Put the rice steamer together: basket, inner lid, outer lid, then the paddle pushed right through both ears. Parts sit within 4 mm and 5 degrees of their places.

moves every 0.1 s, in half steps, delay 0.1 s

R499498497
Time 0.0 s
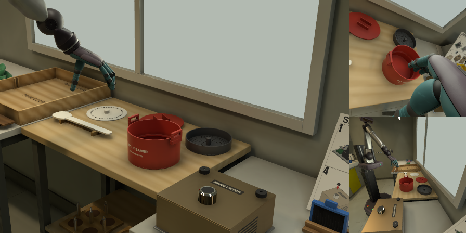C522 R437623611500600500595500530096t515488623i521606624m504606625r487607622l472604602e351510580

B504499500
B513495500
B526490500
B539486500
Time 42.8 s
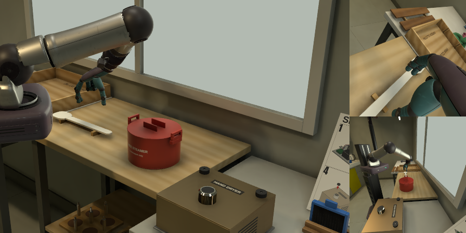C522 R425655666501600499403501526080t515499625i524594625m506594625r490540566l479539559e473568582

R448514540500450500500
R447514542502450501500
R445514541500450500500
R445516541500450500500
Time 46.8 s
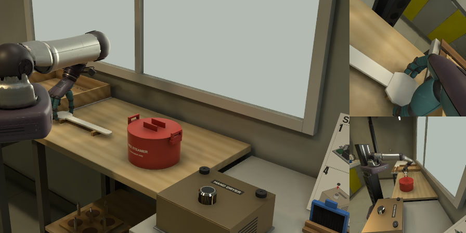C522 R392680694500600500438500421065t515504625i524583625m506585625r490540566l479539559e435598640

Rt500498500i500500501m500495500
Ri500501500m500495500
Rt500499500i500499500m501500500
Rt501517500i499492499m500495499r500500499l500500499
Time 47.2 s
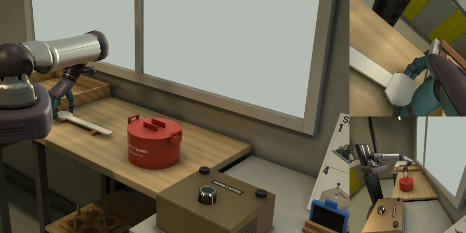C522 R392680694500600500438500421063t515503625i524582626m506580625r490540566l479539559e435598640

Rt502533496i499484498m500488497r500500497l500500498
Rt503543492i499480497m499481495l501500497
R499488497499500497500t503540492i499480496m499481494r500500497
R498472499494500493500t503541491i498477496m499479494r500500497l501501497
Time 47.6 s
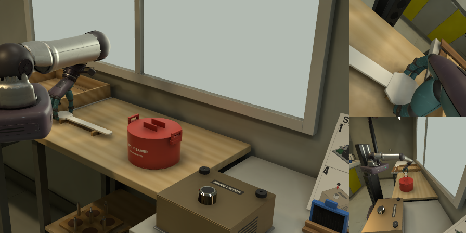C522 R392680694500600500438500421058t515507625i524580625m506580625r490540563l479539557e435598640

R499448497493504491500
R503430493492510488500m500479494r500500497l500500498
R521420478495520491500r500500497l500500498
R544422459498532495500e575448446
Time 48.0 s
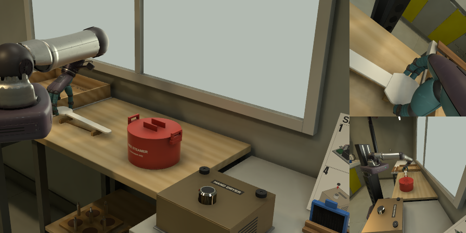C522 R393674693504600497437500422057t515507625i523580626m506580625r491540560l479540555e434594641

R568428441501544498500
R582438429504548500500t502541491r499501498l500501498
R586448422504550500500
R587456420504550500500
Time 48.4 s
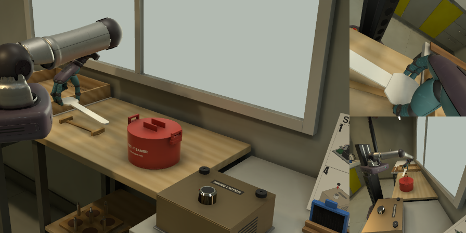C522 R402662686506600496422502437057t515507625i524580626m506580625r490540558l479540553e449585630

R590462419502550501500
R592464420502550501500t503541491r500502499l500501499e575460368
R592468418502548501500e566468365
R592470418504548501500
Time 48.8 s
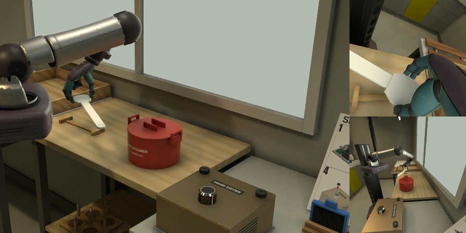C522 R417655673505600497408503462057t514507625i524580626m506580625r490541556l478541551e464576609

R593472416504548501500
R595474417504550501500
R595476417502550501500
R595478417502550501500
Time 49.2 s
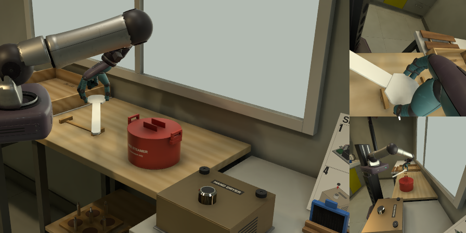C522 R432650660503600498401503489057t514507625i524580626m506580625r490543556l478541551e473571585

R593480416502548501500
R593480416502548501500e495482369
R595482417502548501500
R595482417502550501500
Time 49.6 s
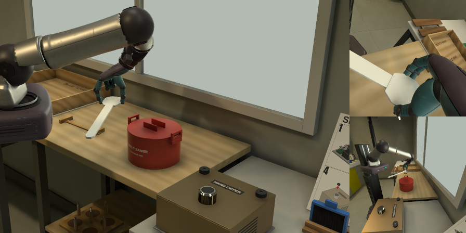C522 R448647646502600499402502517057t514507625i524580626m506580625r490543556l478541551e473566563

R595484417502550501500
R593484416502548501500
R593486416501548503500t504541491
R595488417501548503500
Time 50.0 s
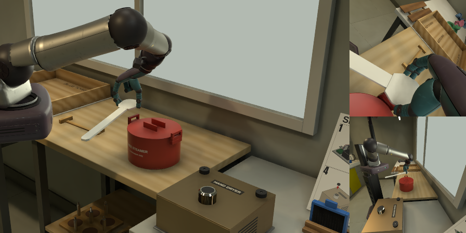C522 R464645633501600500410501544057t514507625i524580626m506580625r490543556l478541551e470563543

R595488417501550503500
R595490417502550501500e467504425
R595490417500550500500e467504431
R595490417499550502500e470504441
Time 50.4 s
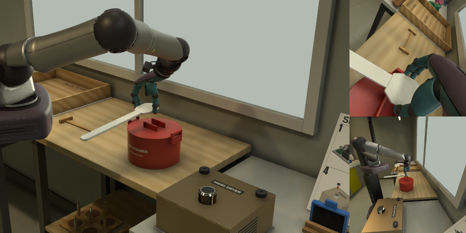C522 R480643619500600500426499568057t515507625i524580626m506579625r490543556l478541551e464562529

R595490417499548502500e472504450
R594492419501548503500e474502457
R594494419501548503500
R594496419501550503500
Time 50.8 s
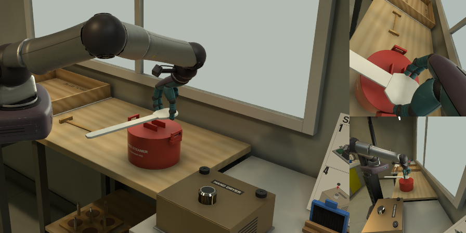C522 R496641606499600501448498585057t515507625i524580626m506579625r490543556l478541551e459563520

R595496417499550502500
R595498417499550502500
R594498419499550502500
R594500419499548502500
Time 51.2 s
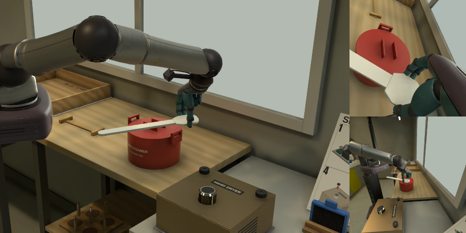C522 R512641592497600502474497597057t515507625i524580626m506579625r490543556l478541551e456564515

R594500419499548502500
R594502419499548502500
R594504419499550502500e508524497
R594508419499550502500
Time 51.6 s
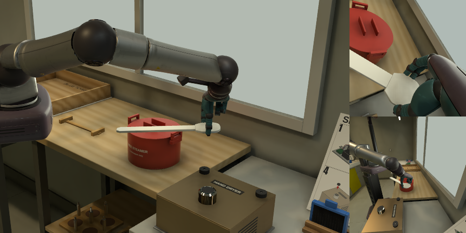C522 R528641579496600503502497600057t515507625i524580626m506579625r490543556l478541551e456566514

R594512419499550504500
R593516421499550504500
R591522422499550504500
R590528424499548502500
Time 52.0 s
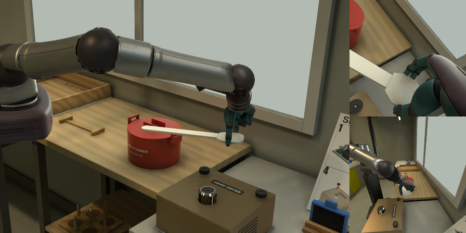C522 R544643565495600504530498595057t515507625i524580626m506579625r490543556l478541551e458571515

R581542431499548502500
R564556448499544504500
R536560469499538504500
R509548493497526501500
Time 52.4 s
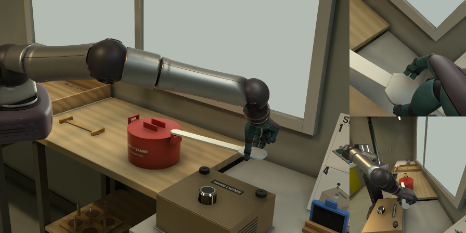C522 R558650553494600505555499583057t515507625i524580626m506579625r490543556l478541551e463578518

R488528508
R479512515498506499500
R479502515
hold
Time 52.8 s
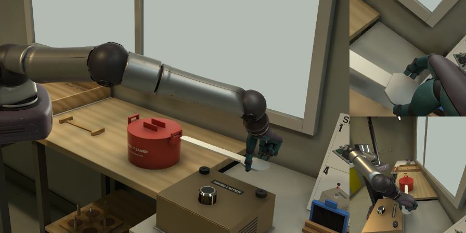C522 R558656553494600505564500576057t515507625i524580626m506579625r490543556l478541551e463578518

R491498505
hold
R497498503
hold
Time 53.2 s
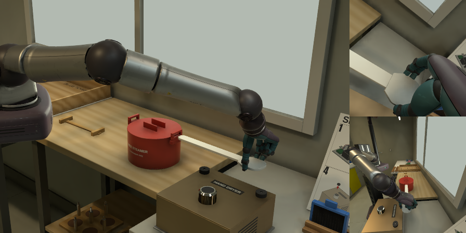C522 R557657554493600505565501576057t515507625i524580626m506579625r490543556l478541551e462577517

hold
hold
hold
R498496506
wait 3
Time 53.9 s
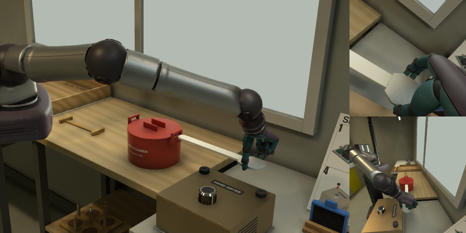C522 R557656555493600505565501576057t515507625i524580626m506579625r490543556l478541551e462577517

R497498501502500501500
hold
hold
R495496502
R494494504
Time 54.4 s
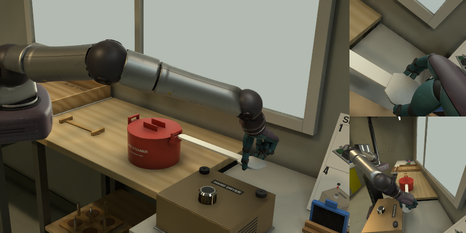C522 R557656555493600506565500576057t515507625i524580626m506579625r490543556l478541551e462577517

R489494506t504541491m499480495
R487496510
R485498511
R484498513
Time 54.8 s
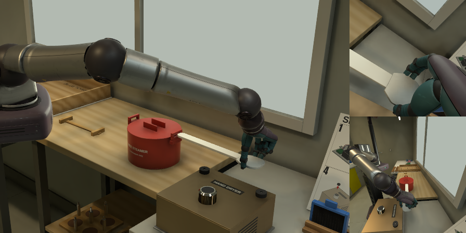C522 R556656555493600506565500576057t516507625i524580626m506579625r490543556l478541551e461576517

R487498510
hold
hold
hold
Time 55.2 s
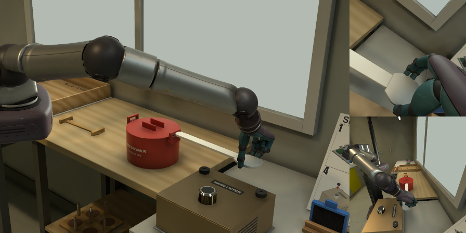C522 R554656557493600506565500576057t515507625i523580626m506579625r490543556l478541551e460575516

hold
R501498498
R505498493
R507500488
R506502485
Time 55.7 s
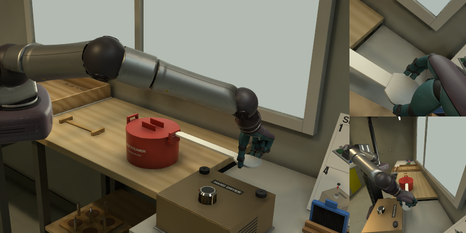C522 R554656557493600506565500576057t516507625i523580626m506579625r490543556l478541551e461575516

R499502491
R494502498
R492500503
Rt502542491i499479495m499481495
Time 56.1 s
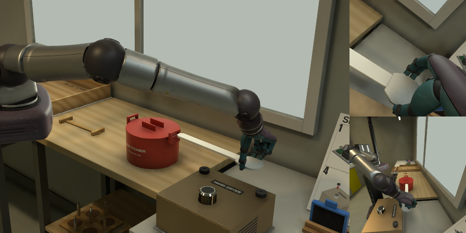C522 R555657555493600506565500576057t516507625i523580626m506579625r490543556l478541551e461576516

hold
hold
hold
hold
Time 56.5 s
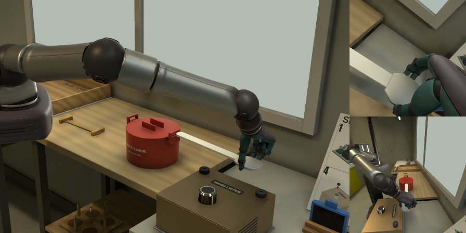C522 R555657555493600506565500576057t516507625i524580625m505579625r490543556l478541551e461576516

R498498499
hold
hold
Rt501542491m500481495
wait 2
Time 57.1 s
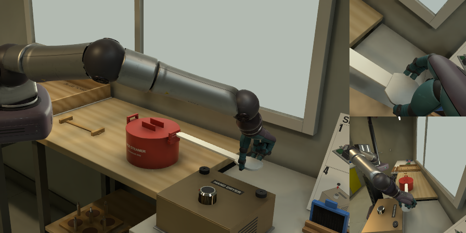C522 R555657555493600506565500576057t515507625i524579625m505579625r490543556l478541551e461576516

R491502501
R487506501
hold
hold
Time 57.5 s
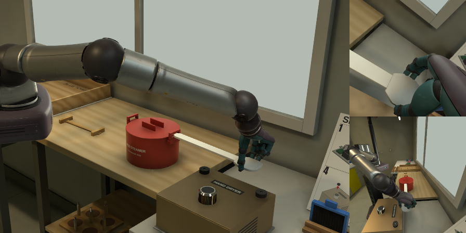C522 R554657555493600506565500576057t514507625i524579625m506579625r490543556l478541551e460576515

R496500500
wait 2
Rt504541491
R499498502
R503500508
R509502514
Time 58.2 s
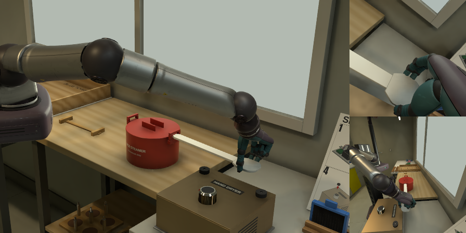C522 R554658555493600506565500576057t514507625i524579625m506579625r490543556l478541551e460576515

R504502517
R496500516e502506501
R489498513
R487496512
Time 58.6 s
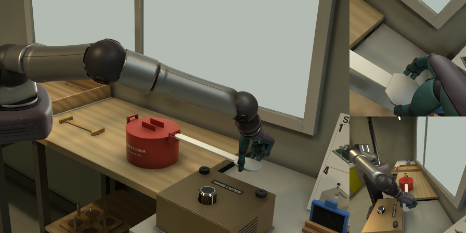C522 R554659557493600506565500576057t514507624i524579625m506579625r490543556l478541551e461577516

R490498509
Rt505542491i498479496
hold
hold
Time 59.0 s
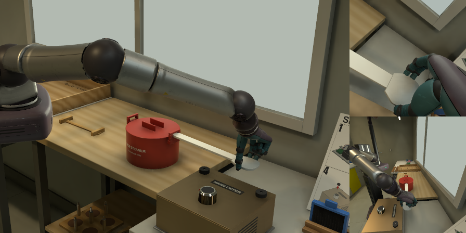C522 R553659558493600506565500576057t514507625i524579625m506579625r490543556l478541551e460576515

R486492503499502497500
R476486508497504497500
R464482516496504494500
R458484524496504494500
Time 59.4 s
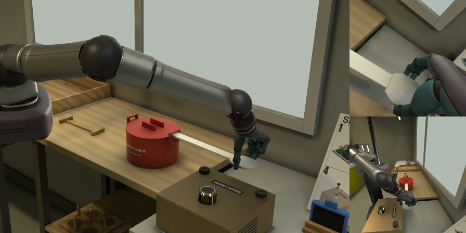C522 R551658559494600505566500576057t515507625i524579625m506579625r490543556l478541551e459574514

R453490533
R447494542
R440498549
R435498556498500499500
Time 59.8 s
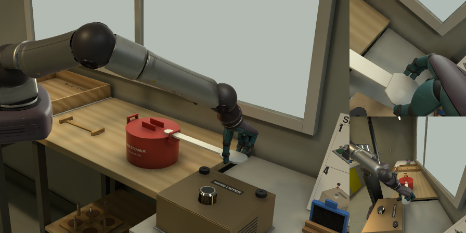C522 R544656564497600503566500575057t515507625i524579625m506579625r490543556l478541551e455567513

R429498560
R428496564
R425498565
R426498563498500499500
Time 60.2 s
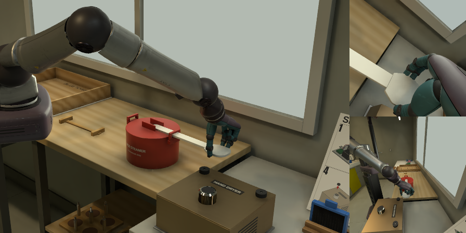C522 R533656574497600502566500575057t515507625i524579625m506579625r490543556l478541551e452558515

R431498561
R438498555499500497500
R448498546
R458498535
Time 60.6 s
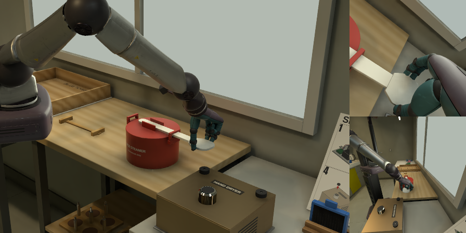C522 R522656584498600502566500575057t515507625i524579625m506579625r490543556l478541551e451550520

R465498529
R468498528
R468500526
R468500528
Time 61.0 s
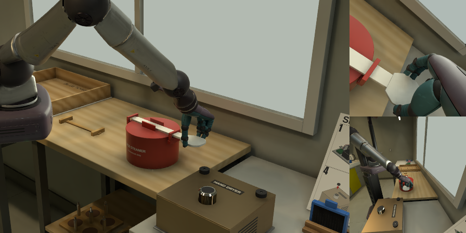C522 R516656589498600502566500575057t515507625i524579625m506579625r490543556l478541551e450546523

R468500526
R472498523
R479498515
hold
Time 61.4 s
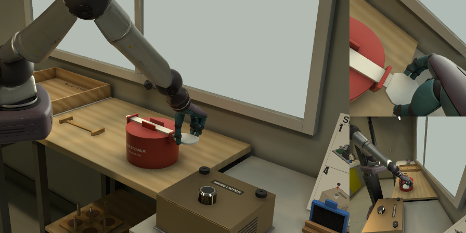C522 R511656593498600502566500575057t515507625i524579625m506579625r490543556l478541551e450543527

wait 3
R498500499t502522498i499489499m500490498
Rt499500500i500499500m500499500
Rt500498500i500502500m500502500
Rt500496500i500504500m500504500
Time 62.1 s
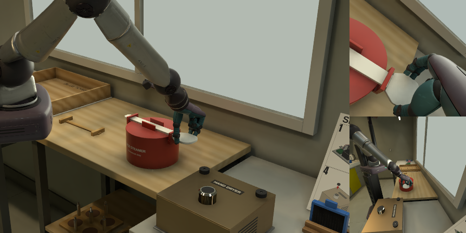C522 R511656594498600502566500575059t515506625i524580625m506580625r490543556l478541551e450542528

Rt501493500i500512500m500512500r500499502l500499501
R498496499t501489500i500516500m500516500r500497503l501498505
R498494499t500494500i500512500m500513500r500498506l500499504
R498492499t500499500m500506500r500499504l501498504
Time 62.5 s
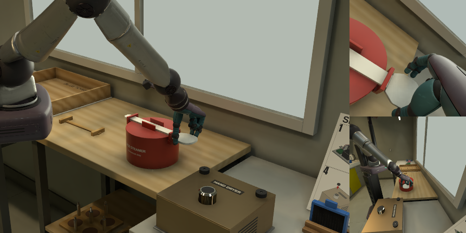C522 R511656594498600502566500575078t515497625i524591626m506591626r490541557l478540552e450542528

R497482501t500503500r500500503l500499504
R497468501r500500502l501499504
R495446496r500500502l500501503
R491426490r500500502l501500502
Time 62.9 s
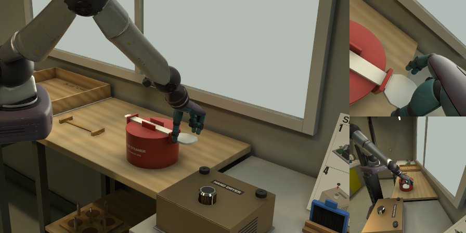C522 R511654594498600502566500575085t515497625i524597626m506597626r490540562l478539557e449541528

R479414477r500500502l500500501
R468410466r500500502
R459414456r500500502
R456422453
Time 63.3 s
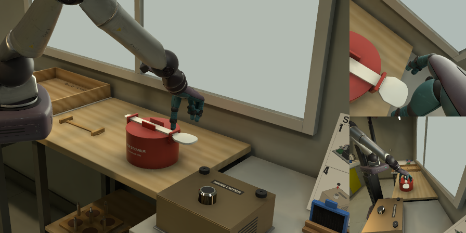C522 R508641591499600502566500575084t515497625i524597626m506597626r490540565l478539559e439534525

R462438459
R471456469
R481476482
R490488492
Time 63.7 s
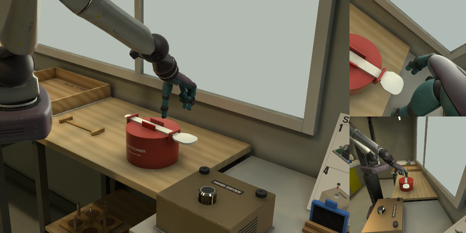C522 R502630584499600502567500575084t515497625i524597626m506597626r490540566l478539559e426528520

hold
hold
hold
hold
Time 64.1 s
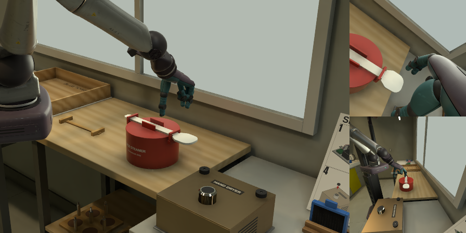C522 R501629583498600502566500575084t515497625i524597626m506597626r490540566l478539559e425528519

hold
hold
hold
hold
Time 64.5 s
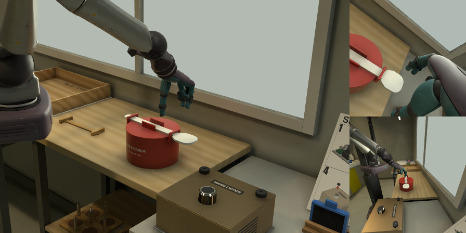C522 R501629583498600502566500575084t515497625i524597626m506597626r490540566l478539559e425528519

hold
hold
hold
hold
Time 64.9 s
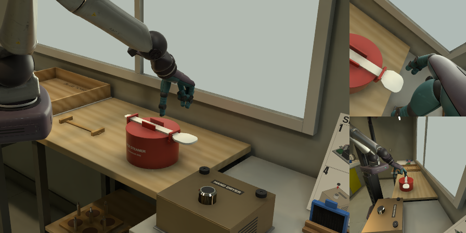C522 R501629583498600502566500575084t515497625i524597626m506597626r490540566l478539559e425528519

done
